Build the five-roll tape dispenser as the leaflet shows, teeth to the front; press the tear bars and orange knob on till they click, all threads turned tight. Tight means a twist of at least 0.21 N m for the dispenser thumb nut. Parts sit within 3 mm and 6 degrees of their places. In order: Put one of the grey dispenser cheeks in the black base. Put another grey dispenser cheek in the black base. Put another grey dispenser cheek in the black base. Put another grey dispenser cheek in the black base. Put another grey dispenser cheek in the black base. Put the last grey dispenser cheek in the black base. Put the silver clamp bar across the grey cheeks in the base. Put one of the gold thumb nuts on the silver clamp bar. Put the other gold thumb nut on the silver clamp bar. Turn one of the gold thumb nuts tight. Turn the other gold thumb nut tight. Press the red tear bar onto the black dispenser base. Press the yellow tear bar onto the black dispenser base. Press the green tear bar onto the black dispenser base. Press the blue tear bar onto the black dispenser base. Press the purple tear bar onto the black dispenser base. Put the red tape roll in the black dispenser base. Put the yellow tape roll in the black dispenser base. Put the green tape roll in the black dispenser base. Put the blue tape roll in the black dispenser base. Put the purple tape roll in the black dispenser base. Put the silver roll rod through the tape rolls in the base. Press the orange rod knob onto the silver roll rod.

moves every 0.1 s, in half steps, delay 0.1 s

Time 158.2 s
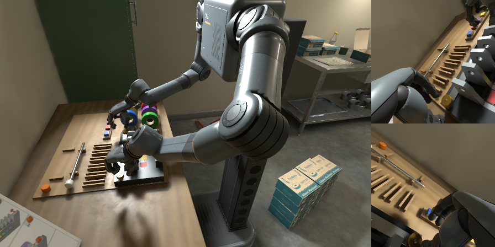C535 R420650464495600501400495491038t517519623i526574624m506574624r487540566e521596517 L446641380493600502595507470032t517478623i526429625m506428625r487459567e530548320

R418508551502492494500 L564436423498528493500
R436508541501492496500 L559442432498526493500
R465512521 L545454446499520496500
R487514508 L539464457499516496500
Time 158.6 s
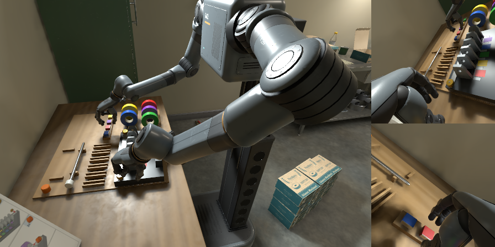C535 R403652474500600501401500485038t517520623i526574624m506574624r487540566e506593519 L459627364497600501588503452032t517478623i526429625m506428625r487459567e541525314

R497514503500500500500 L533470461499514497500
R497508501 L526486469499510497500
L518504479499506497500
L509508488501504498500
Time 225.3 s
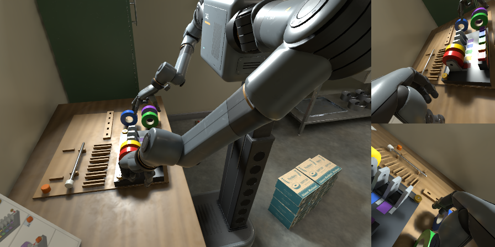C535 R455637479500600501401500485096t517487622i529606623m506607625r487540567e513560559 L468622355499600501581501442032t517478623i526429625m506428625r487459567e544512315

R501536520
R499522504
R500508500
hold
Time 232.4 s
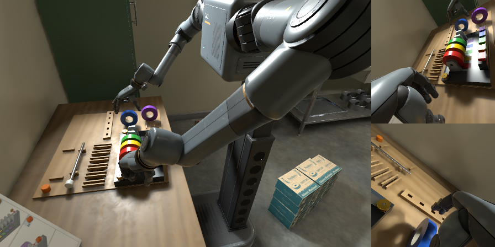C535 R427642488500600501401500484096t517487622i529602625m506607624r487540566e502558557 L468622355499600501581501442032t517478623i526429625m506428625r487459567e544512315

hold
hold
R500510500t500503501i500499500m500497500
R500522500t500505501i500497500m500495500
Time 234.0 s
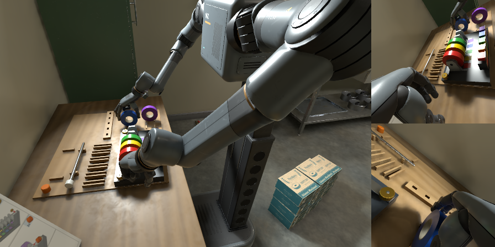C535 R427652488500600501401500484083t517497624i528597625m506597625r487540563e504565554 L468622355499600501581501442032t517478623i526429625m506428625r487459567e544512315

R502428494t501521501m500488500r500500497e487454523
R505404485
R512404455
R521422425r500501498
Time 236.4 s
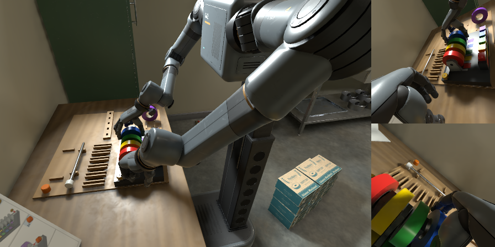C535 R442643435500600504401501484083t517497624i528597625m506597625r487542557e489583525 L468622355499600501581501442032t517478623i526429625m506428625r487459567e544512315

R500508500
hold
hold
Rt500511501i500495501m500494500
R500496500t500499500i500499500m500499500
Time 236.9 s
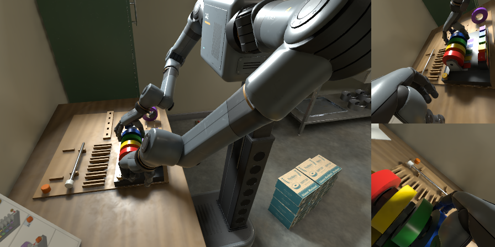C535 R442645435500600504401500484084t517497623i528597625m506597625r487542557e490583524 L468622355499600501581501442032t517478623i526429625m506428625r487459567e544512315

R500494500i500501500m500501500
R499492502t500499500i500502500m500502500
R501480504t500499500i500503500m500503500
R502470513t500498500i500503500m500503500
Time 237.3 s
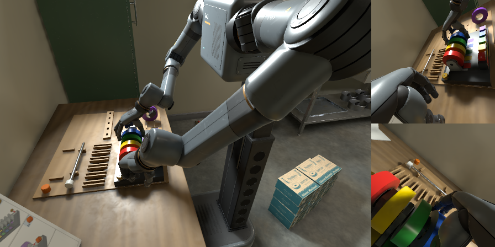C535 R442643435500600504401500484088t517495623i528599625m506598625r487542557e490583524 L468622355499600501581501442032t517478623i526429625m506428625r487459567e544512315

R508476550t500493499i501507499m500508500r500499503
R515488588r500498506e528462582
R519496613498500499500r500498506e537446598
R518500619r500499506e546436597
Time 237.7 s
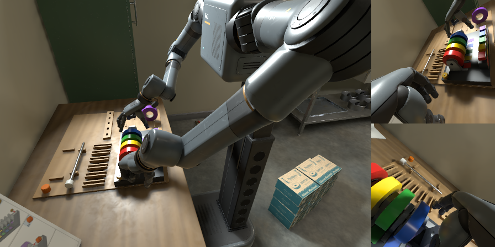C535 R444639448499600504401500484096t517488622i529606623m506606625r487541561e493579535 L468622354499600501581501442032t517478623i526429625m506428625r487459567e544512315

R520502620498502499500e548426592
R519502618r500500503e547416583
R518502615e544408571
R518502615e540400561
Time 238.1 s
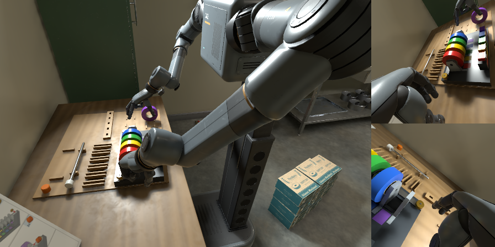C535 R448639475499600502401500484096t517487622i529606623m506607625r487540566e503563555 L468622355499600501581501442032t517478623i526429625m506428625r487459567e544512315

R518502615498500499500
R517504606
R512514572
R506522536
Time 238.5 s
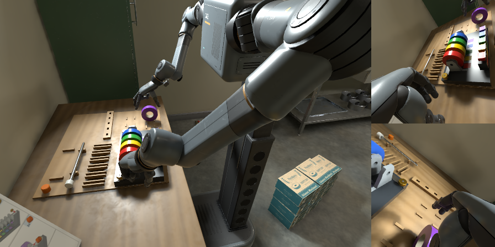C535 R452640498500600502401500484096t517487622i529606623m506607625r487540567e511541566 L468622355499600501581501442032t517478623i526429625m506428625r487459567e544512315

R502516513
hold
hold
hold
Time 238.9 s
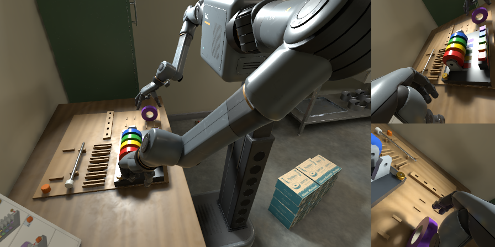C535 R453642501500600502401500484096t517487622i529606623m506607625r487540567e512540566 L468622355499600501581501442032t517478623i526429625m506428625r487459567e544512315

R499510502t500503501i500498501m500497500
R499522502t500505501i500496501m500495500
R500534500t500505501i500496501m500495500
R499542502i499495501m500495500
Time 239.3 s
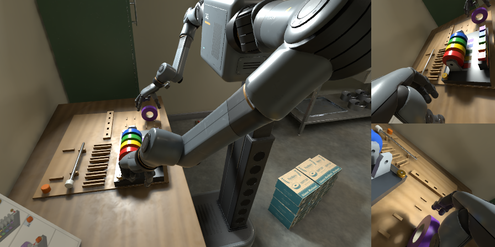C535 R452645501500600502401500484095t517491623i529603624m506603625r487540567e513542566 L468622355499600501581501442032t517478623i526429625m506428625r487459567e544512315

R499536502t499507500i499494500m500495500
R500526500m500495500
R500514500t500502500i500496500m500495500
Rt500503501i500499500m500499500e496502499
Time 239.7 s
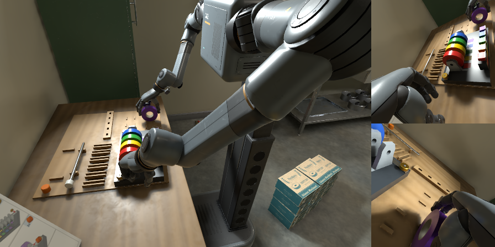C535 R452652501500600502401500484086t517495623i528598624m506598624r487540567e514549564 L468622355499600501581501442032t517478623i526429625m506428625r487459567e544512315

Rt500510502i500496501m500497500r500500499
Rt501519502i499493501m500493500r500500497
Rt501524501i499490501m500490500
R499498502r500500497
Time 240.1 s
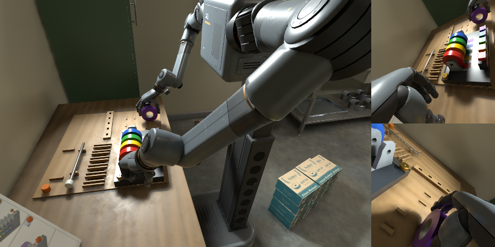C535 R452652501500600502401500484085t516496623i528597625m506597624r487540565e513549564 L468622355499600501581501442032t517478623i526429625m506428625r487459567e544512315

R500484500i499490501r500500497
R497462497r500500497
R497432486t501521501i499489502r500500497
R494412468
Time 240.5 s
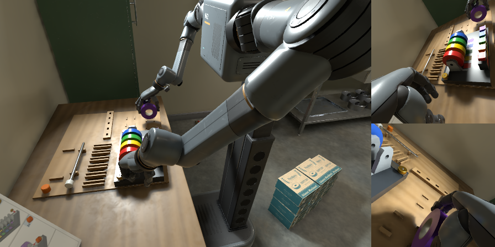C535 R452647501500600502401500484084t516497623i528597624m506598624r487540561e513546565 L468622355500600501581501442032t517478623i526429625m506428625r487459567e544512315

R488418438r500501497e471480498
R481438410e462532482
R476458391502500501500e457578467
R472472384r500501499e450600450
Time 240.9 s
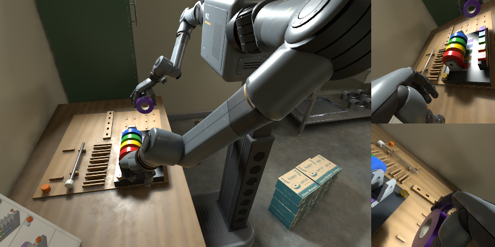C535 R449631486500600502401500484084t516497623i528597625m506598624r487541558e507543565 L468622355499600501581501442032t517478623i526429625m506428625r487459567e544512315

R473478380e444602433
R473478380e439594421
R476476383502498501500t502521501r500501499e438580412
R477480392e443562411
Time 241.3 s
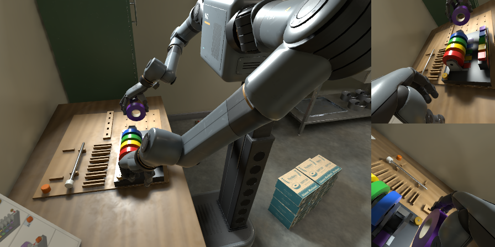C535 R443627460500600503401500484084t516497623i528597625m506598624r487542557e496564551 L468622355499600501581501442032t517478623i526429625m506428625r487459567e544512315

R485496424e462540433
R491512461e484522462
R497512486
hold
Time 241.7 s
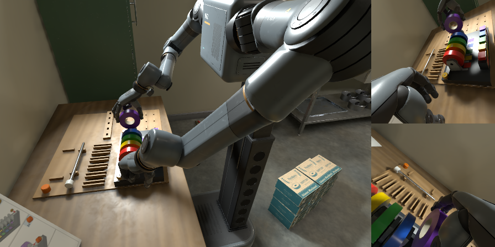C535 R440627445500600503401500484084t517497623i528597625m506598624r486543557e487574536 L468622354499600501581501442032t517478623i526429625m506428625r487459567e545512315

hold
hold
R501512503498500499500
R501528503494502500500
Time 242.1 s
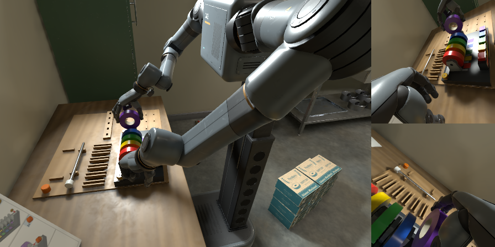C535 R440627445500600503401500484084t517497623i528597625m506598624r486543557e487574536 L468622355499600501581501442032t517478623i526429625m506428625r487459567e544512315

R503546503
R501554503
R501558503
R500554500e505508493
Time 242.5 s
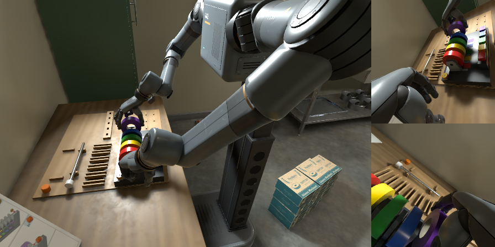C535 R440638446500600500401500485084t517497623i528597625m506598624r486543557e490576536 L468622355499600501581501442032t517478623i526429625m506428625r487459567e544512315

R501538498
R500520500
R502510501
hold
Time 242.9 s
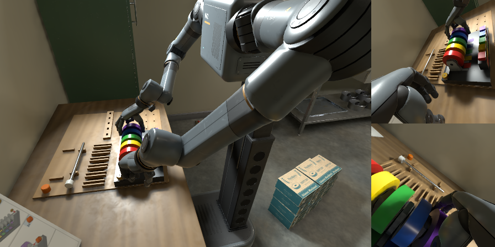C535 R440645446500600501401500485084t517497623i528597625m506598624r486543557e491578534 L468622355499600501581501442032t517478623i526429625m506428625r487459567e544512315

hold
hold
R500498500t501516501i499492501m500492500 L486502510500496500500t500503500i500497500m500497500
R500496500t500505500i500497500m500497500 L467502520500490500500t500509500i501491500m500492500
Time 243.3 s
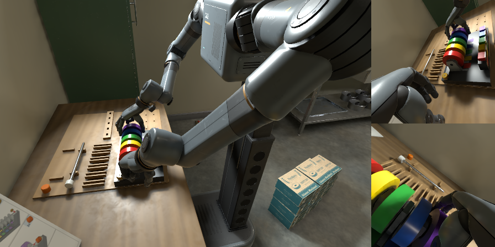C535 R440645446500600500401500485084t517497623i528597625m506598624r486543557e491578534 L468622355499600501581501442032t517478623i526429625m506428625r487459567e544512315

Rt500499500i500501500m500501500 L442504536500484500500i501491500m500492500
R497492501t500499500i500502500m500502500 L420504552500478500500
R497480501500498500500t500499500i500502500m500502500 L405504563500474500500
R497464508500496500500t500498500i500502500m500502500 L398504565497472501500
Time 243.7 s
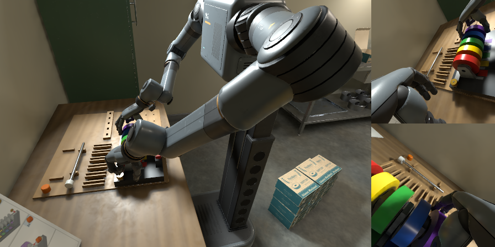C535 R440644446500600500401500485088t516495623i528599625m506599624r486543557e491578535 L454623364500600501588501453049t517486623i527420625m506420625r487459567e537519315

R490446528500482500500t500496500i500503500m500504500 L398504565499470502500
R480432550500464500500m500503500r500499505 L400504566499470502500
R474424567501454498500 L399504568499472502500
R471422575501450498500r500499505e492366582 L399502568499472502500e408540554
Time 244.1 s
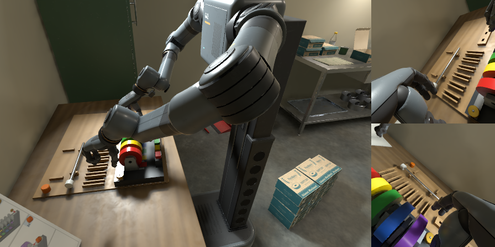C535 R437631453499600501406500467095t516491623i529603625m506603624r487542559e490569544 L432624378500600501596500474050t517486623i527420625m506420625r487459567e519531320

R470422576500448500500r500499505e498350570 L397504567499472502500
R472424573500448500500r500499505 L398504565499472502500
R471426568501450498500 L400504564499472502500
R473432563501454498500 L404504561499472502500
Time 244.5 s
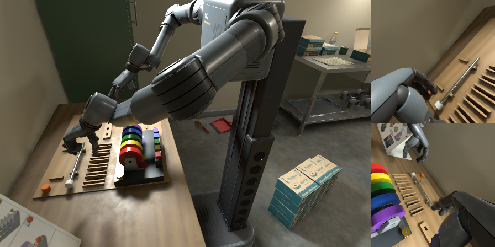C535 R431614469499600501426500433096t516491623i529602625m506603624r487540565e490538558 L410625392500600501600500494050t517486623i527420625m506420625r487459567e500540333

R481460546500468500500 L406504560499474502500
R488490528498482499500 L409504557497476501500e438520605
L436512543497482501500
R496502505500498500500 L464518523499490502500
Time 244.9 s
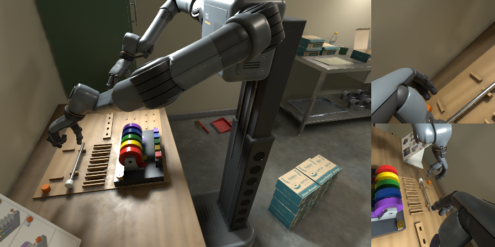C535 R427607477499600500441500419096t516491623i529602625m506603624r487540566e492521560 L391627405500600501599499513050t517486623i527420625m506420625r487459567e485546354

L487516506
hold
L501500496499500502500
hold
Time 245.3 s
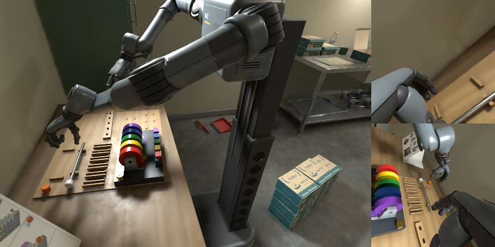C535 R427607478499600500441500419096t516491623i529602625m506603624r487540566e492521560 L388630406500600501599500516050t517486623i527420625m506420625r487459567e483549361

hold
L499498502
hold
Re502504501 Le497502497
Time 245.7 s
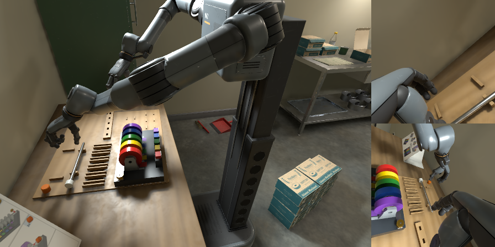C535 R427608478499600500441500419096t516491623i529602625m506603624r487540566e491521560 L388630407500600501599500516050t517486623i527420625m506420625r487459567e483549361

R503498499e504506501 Le498506495
Re504506501 Le498508493
Re504506499 L498498499e498508493
Re504508499 Le499510491
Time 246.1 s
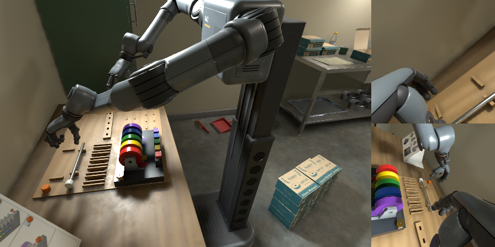C535 R427607478499600501441500419096t516491623i529602625m506603624r487540566e492522561 L388629406500600501599500516050t517487623i527420625m506420625r487459567e482550360

Re506508500 Le497512490
Re506510500 Le498512489
Re508514501 Le500514489
R500498500e508516501 Le500516489
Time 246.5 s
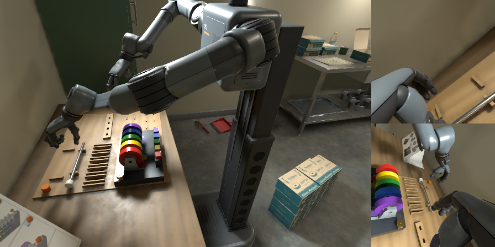C535 R427607478499600500441500419096t516491623i529602625m506603624r487540566e494524561 L388630406500600501599500516050t517486623i527420625m506420625r487459567e482552358

Re509516499 Le500516489
Re511516500 Le500518489
Re511518500 Le499518491
Re511520500 Le499516491
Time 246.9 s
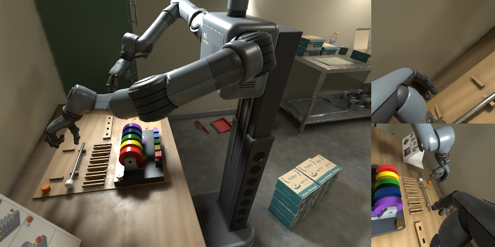C535 R427607478499600500441500419096t516491623i529602625m506603624r487540566e496527561 L388630406500600501599500516050t517487623i527420625m506420625r487459567e482556356

Re509522499 Le499518491
R500500500e509522499 L500498500e500520494
Re509520499 L498498499e500516494
Re509520499 Le499516496
